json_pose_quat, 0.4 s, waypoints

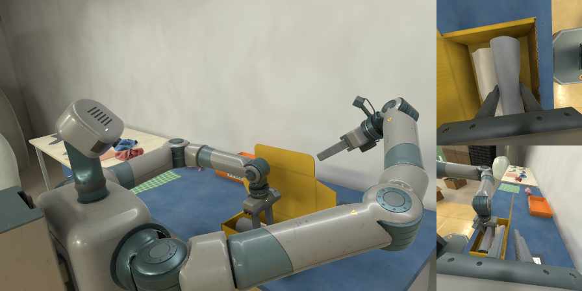R 725 -161 362, -2 82 -57, 100 2 0, 25. L 601 5 61, 6 0 -100, -100 -2 -6, 51. Base. Camera -156 -707 751, 61 73 -31, 74 -66 -11
{"right": {"position": [0.725, -0.161, 0.362], "rotation": [0.329, -0.622, -0.633, -0.323], "gripper": 0.025}, "left": {"position": [0.601, 0.005, 0.061], "rotation": [0.022, -0.712, 0.701, -0.022], "gripper": 0.051}, "base": [0.000, 0.000, 0.000]}

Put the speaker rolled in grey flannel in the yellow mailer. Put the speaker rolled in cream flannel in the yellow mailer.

{"right": {"position": [0.727, -0.161, 0.361]}, "left": {"position": [0.585, 0.006, 0.033], "rotation": [0.019, -0.712, 0.701, -0.018], "gripper": 0.036}}
